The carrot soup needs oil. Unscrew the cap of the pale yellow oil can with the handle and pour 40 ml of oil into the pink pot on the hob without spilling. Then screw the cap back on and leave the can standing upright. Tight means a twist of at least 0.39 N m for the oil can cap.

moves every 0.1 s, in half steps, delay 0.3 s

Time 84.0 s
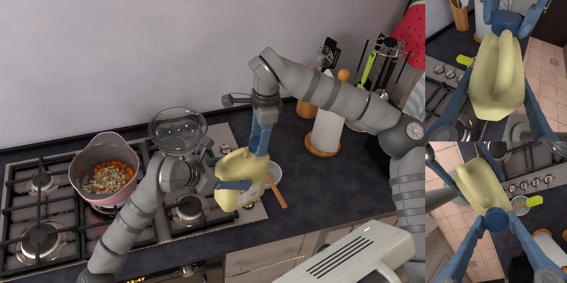C548 R532701429500600500473500596043e607659399 L520721421572554544553499415086e429741347

R497494501498390499500
R498490499499434497500
R498490499
R500492500
hold
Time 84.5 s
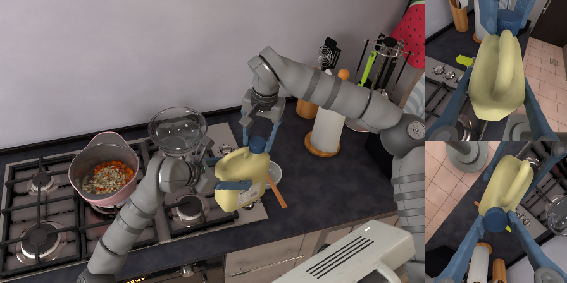C548 R532701430499600501407499537043e606656397 L520721421572553544552499415086e429741347

hold
hold
R500494500
R500486500
R500472500
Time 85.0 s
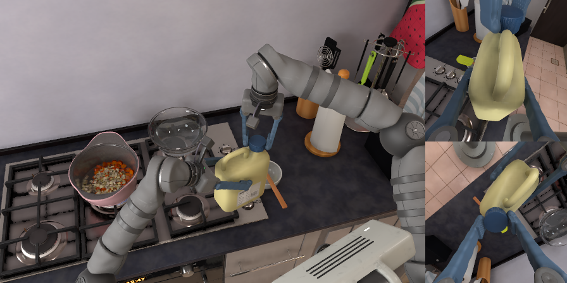C548 R532700430500600500402500518043e605655397 L520721421572554544553500415086e429741347

R498458499499502502500 L496498498
R490452502498506504500 L486500498498502504500
R481452502497512507500 L468500498496502509500
R466462506493520514500 L439504498489504519500
R454474509491528520500 L413504496485506526500
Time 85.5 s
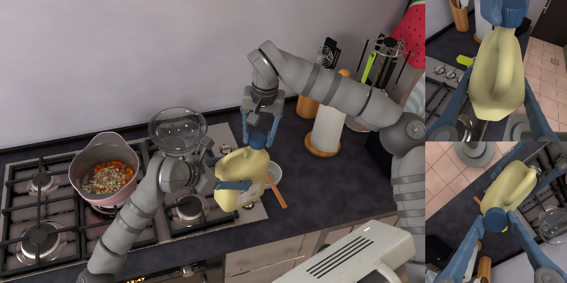C548 R532696430500600500402500518043e604653395 L520721421572554544553500415086e429741347

R444486511486534524500 L387506495479508534500
R437494512485538526500 L369504496479510539500
R434498513484540528500 L357502499478510541500
R432498512484542528500 L350498500478508541500
R431498514484542528500 L349490501478508541500e477400492
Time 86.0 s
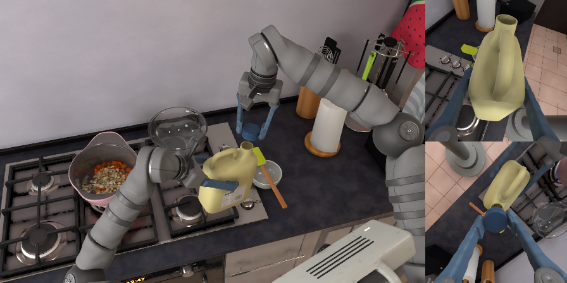C548 R525689431491599496405492532043e599653394 L508722420566565538550500413086e424731345

R431498514484542528500 L351480502481506540500
R431498514485542531500 L356460505482506538500
R431498514485542531500 L364442506484506534500
R431500514485542531500 L370422507485506533500
R431502514484542530500e501554525 L377408508486506533500
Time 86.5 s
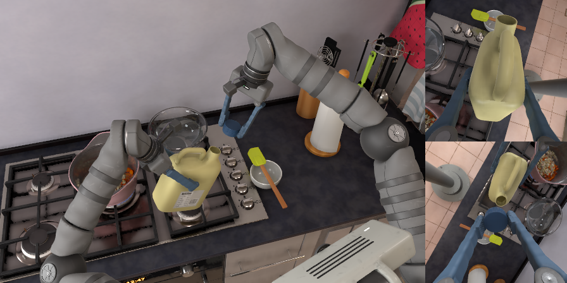C548 R513689433471595491420481557043e596660397 L480722421547585523544500410086e418711343

R431506516484542530500 L376408510486506533500
R431508516484542530500 L375416512488506534500
R432510517484542530500 L368438513488504534500
R433512515484542530500 L361460514487506536500
R433512515485542531500 L354484515486506538500e547414513
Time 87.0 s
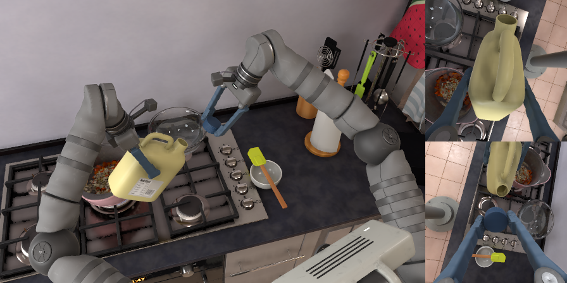C548 R499689436451587493444475579043e595668402 L455709422528595511540499408086e420688345

R432512517485542531500 L348502517486506540500e549432523
R432512517484542530500 L346516516487506541500
R432512517484542530500 L346528518487504542500
R435512516484542528500 L350542517487504542500
R438512515485540526500 L355554516486504540500
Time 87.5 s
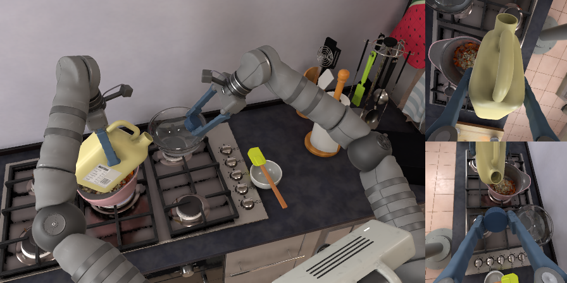C548 R486691439435576501473476593043e596680405 L429702425507600501536499407086e428669347

R447510513489534523500 L366558516486504540500
R457508511491528520500 L379556513486502538500
R472506507493518514500 L407548514487502536500
R484504506 L435536511489502532500
L464524510492502527500
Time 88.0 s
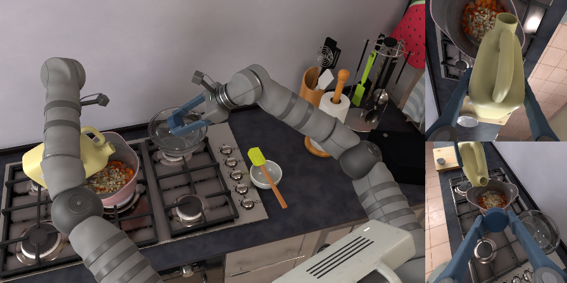C548 R474694442424564513503483599043e593689407 L400709428482598493534499406086e435669355

R497500501499502502500 L485514508493502523500
L501506507493500519500
L505504504495500515500
L507502503494500513500
L505500503496500509500
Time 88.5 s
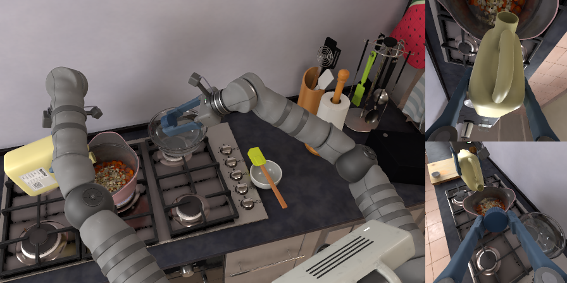C548 R470695444421559517512487598043e592693407 L387716429463592487533500406086e438674361

L504498502497500507500
L504498502497500507500
hold
hold
L502498501
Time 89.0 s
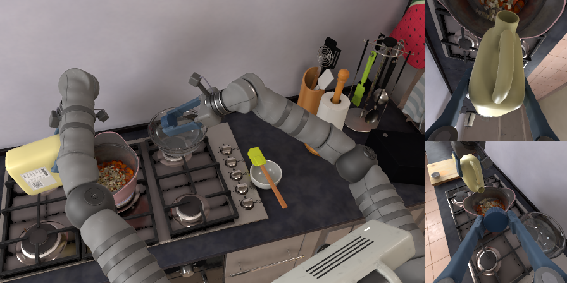C548 R470695444421559518512487598043e592693407 L388717430456588484533499406086e438674361

hold
hold
hold
hold
L501498498501500503500
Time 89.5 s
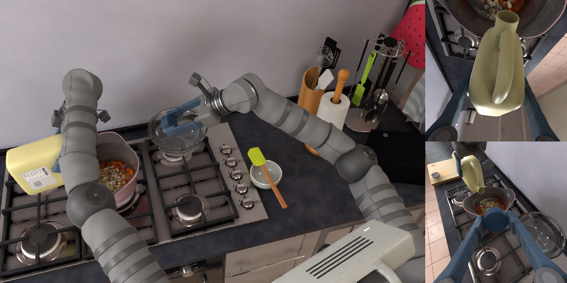C548 R470695444421559518512487598043e592693407 L388717430454587483533499406086e438674361

hold
hold
hold
L502498501
hold
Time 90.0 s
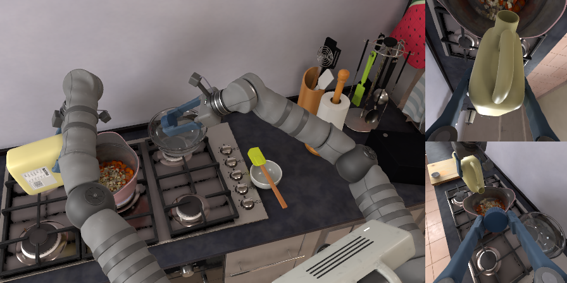C548 R470695444421559517512487598043e592693407 L388717430453587483533499406086e438674361

hold
hold
hold
L500498500
hold
